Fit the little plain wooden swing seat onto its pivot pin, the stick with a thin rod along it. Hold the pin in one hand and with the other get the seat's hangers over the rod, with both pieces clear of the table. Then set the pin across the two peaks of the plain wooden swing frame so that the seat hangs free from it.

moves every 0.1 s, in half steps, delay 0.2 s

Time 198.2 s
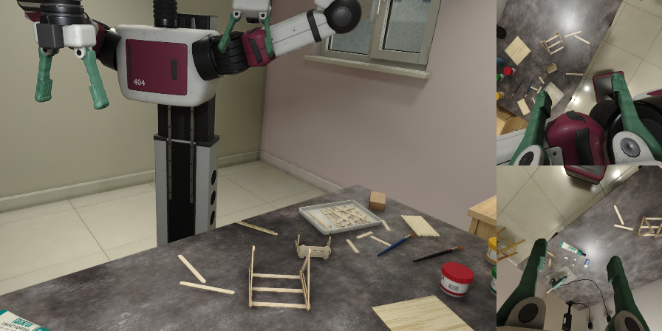C521 R425538416500600500597500475100e401502468 L499517489492590457402500520100e554492493

hold
R500494500 L500494500e500494500
R500480500e500480500 L500480500e500480500
R500464500e500466500 L500464502e501466504
R500454502e502452502 L498454502e503458516
R500452502e503446504 L498454502e503456518
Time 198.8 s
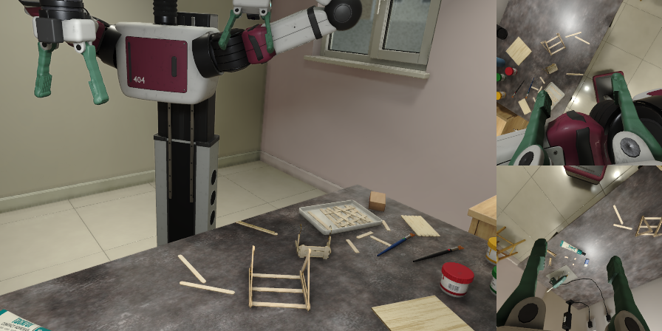C521 R425536416500600500597500475100e401499468 L499515489492590457402500520100e554490493

R498460500e500458500 L498460502e500460500
R500474498e495480495 L500474500e494468479
R500490498e497496496 L500490498e497484480
hold
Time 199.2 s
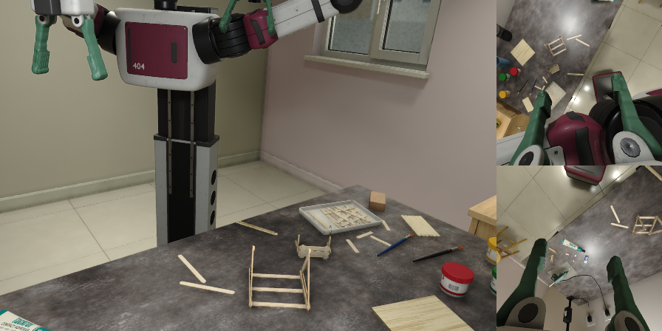C521 R425525417500600500597500475100e401489469 L499505489492590457402500520100e555481495

L500500498
hold
hold
hold
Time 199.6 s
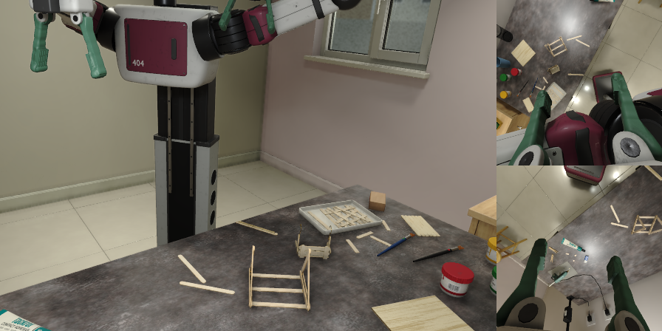C521 R425525416500600500597500475100e401489468 L499504489492590457402500520100e554479493

L497500496500502500500
L496502488502506498500
L493504481501512496500
L490506473501520494500
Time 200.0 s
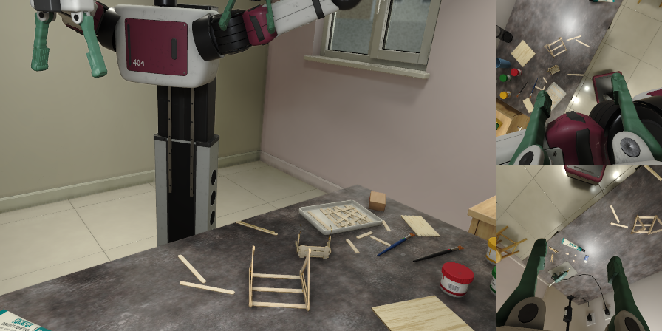C521 R425525417500600500597500475100e401488468 L499504488491590457402501521100e554479492

L487510468503526491500
L485514458503530491500
L484520452503534491500e493526455
L481530444503540491500e493532457
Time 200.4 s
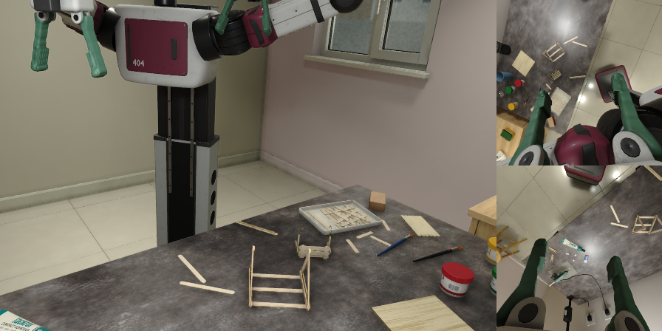C521 R425525416500600500597500475100e401488468 L497506483490591460406505534100e554481490

L480538438502544489500e496540464
L481548436502546489500e497552466
L484560438503546491500e499560470
L486572439501548492500
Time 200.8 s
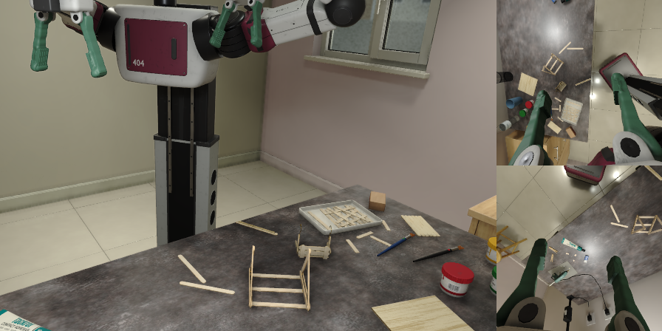C521 R425525416500600500597500475100e401489468 L492514469486594468424510564100e552488480

L493582442498550490500
L498594448498548490500
L503604455500548490500
L509612466500546490500
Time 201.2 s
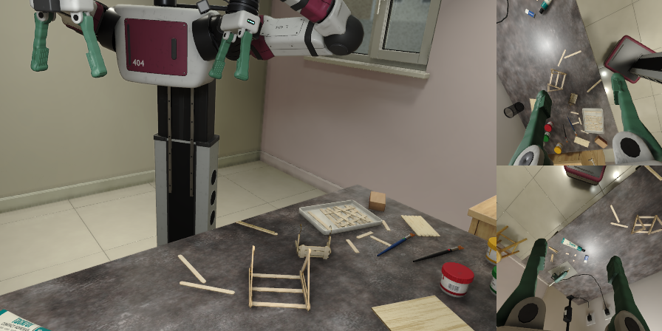C521 R425525416500600500597500475100e401488468 L490531456482595476453513587100e553503475

L517620479498544488500
L523622492498542488500
L529622505502542486500
L533618519504540485500
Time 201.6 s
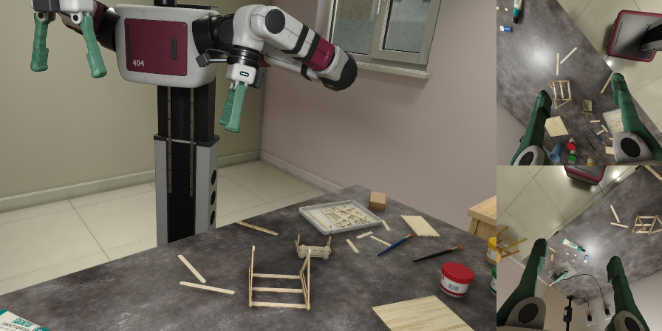C521 R425525416500600500597500475100e401488468 L492557449482597483486515598100e553523478

L537612528504536485500
L539604538504534485500
L538594546506532487500
L534582549506530487500
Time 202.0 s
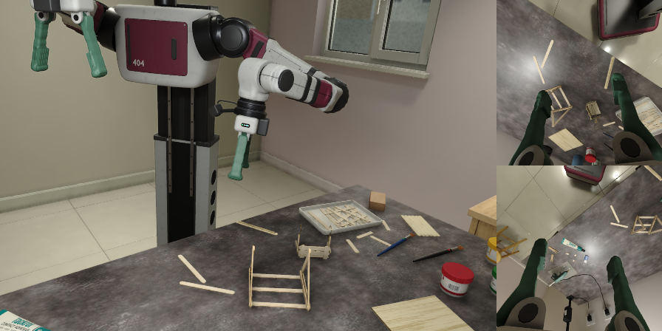C521 R425525416500600500597500475100e401488468 L500583454489599490517512598100e554539491

L532568547506526489500
L529556544507520491500
L523544539507516491500
L517530530505514493500
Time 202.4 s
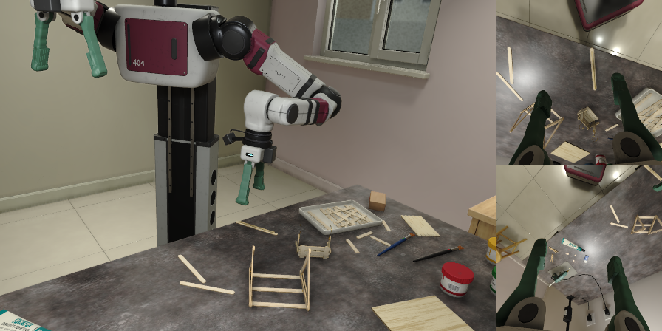C521 R425524417500600500597500475100e401488468 L507599463495600495536506593100e554547506

L511518518503508495500
L504508510
hold
L500500500
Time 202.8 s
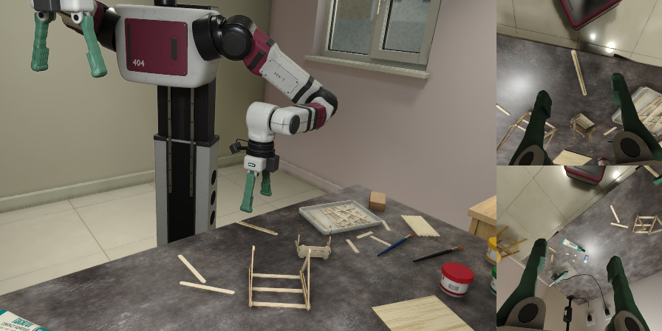C521 R425525416500600500597500475100e401488468 L511606470500600499546501589100e553550513

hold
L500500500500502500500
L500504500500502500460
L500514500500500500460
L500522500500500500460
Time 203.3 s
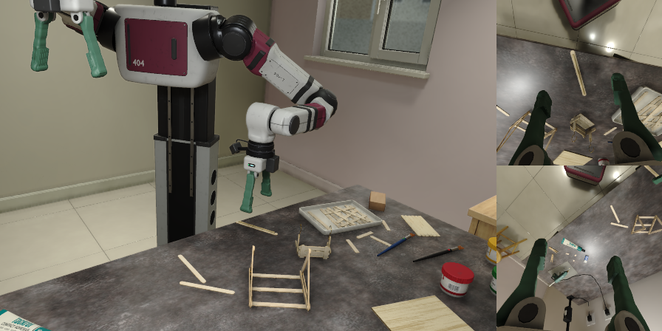C521 R425525416500600500597500475100e401488468 L511607470500600500546500589100e553550513

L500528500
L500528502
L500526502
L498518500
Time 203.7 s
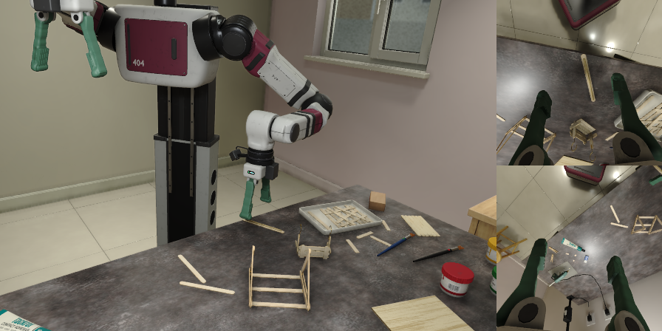C521 R425525416500600500597500475100e401488468 L511612470500600500546500589100e551553515

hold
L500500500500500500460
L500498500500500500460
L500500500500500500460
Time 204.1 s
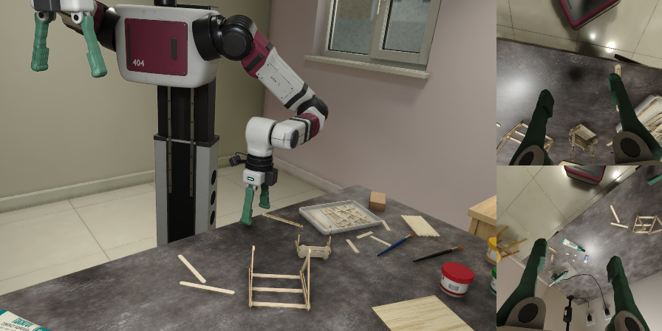C521 R425525416500600500597500475100e401488468 L511615470500600500546500589092e548556517

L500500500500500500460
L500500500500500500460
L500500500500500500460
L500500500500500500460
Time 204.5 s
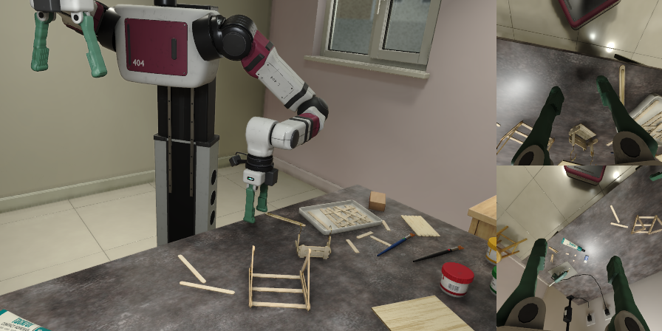C521 R425525416500600500597500475100e401488468 L511615470500600500546500589053e548556517

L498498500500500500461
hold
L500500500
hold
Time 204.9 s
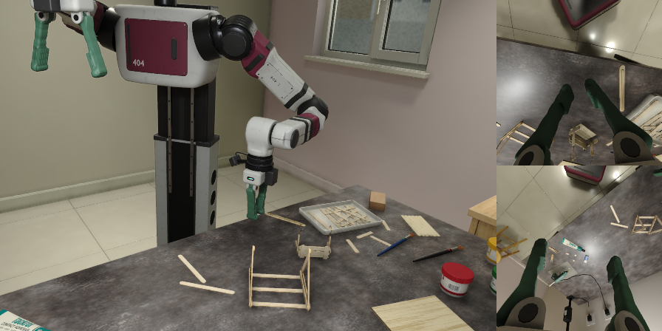C521 R425525416500600500597500475100e401488468 L511615470500600500546500589017e548556517

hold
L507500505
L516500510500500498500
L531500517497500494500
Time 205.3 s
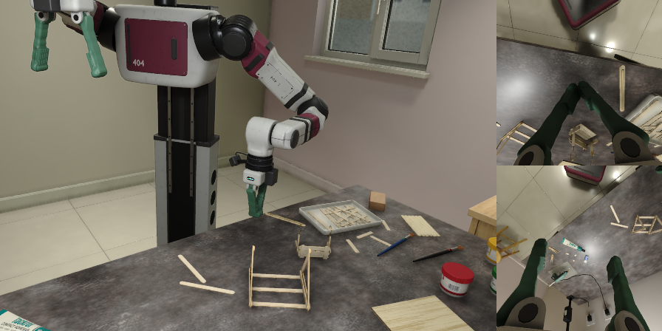C521 R425525416500600500597500475100e401488468 L512615470500600500546500589000e548556517

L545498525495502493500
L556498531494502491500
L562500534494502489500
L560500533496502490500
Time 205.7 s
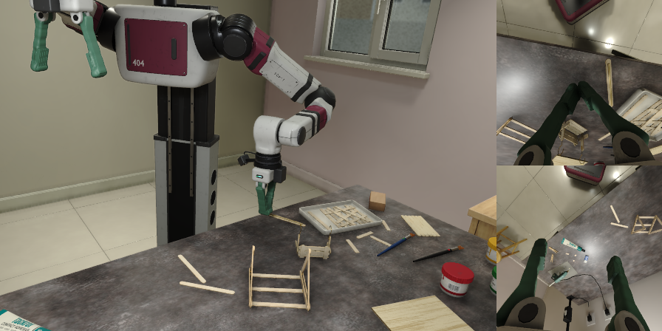C521 R425525416500600500597500475100e401488468 L519615474504600497547500588000e553550520

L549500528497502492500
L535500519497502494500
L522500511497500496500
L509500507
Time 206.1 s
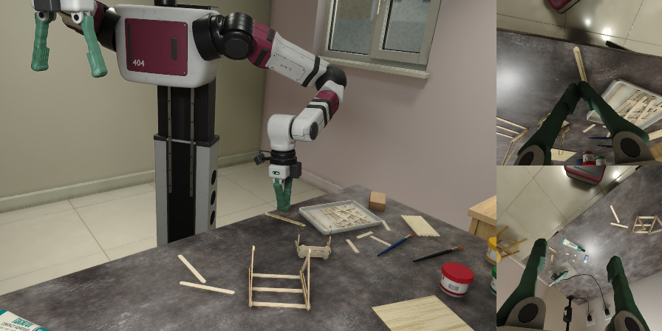C521 R425525416500600500597500475100e401488468 L532615481511599494548500588000e560536525

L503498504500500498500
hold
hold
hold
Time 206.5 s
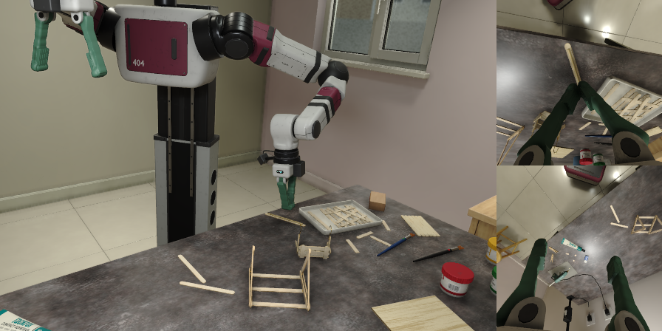C521 R425525416500600500597500475100e401488468 L534615482512599493548500588000e561532526

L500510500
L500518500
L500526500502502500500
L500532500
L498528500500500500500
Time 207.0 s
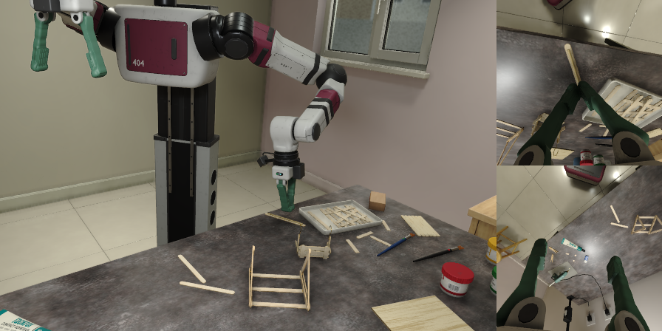C521 R425525416500600500597500475100e401488468 L534616482512599493548500588000e560535527

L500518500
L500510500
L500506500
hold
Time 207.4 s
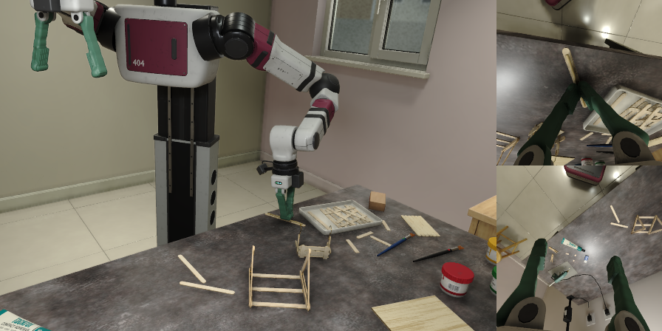C521 R425525416500600500597500475100e401488468 L534623482512599494549499587000e557541530

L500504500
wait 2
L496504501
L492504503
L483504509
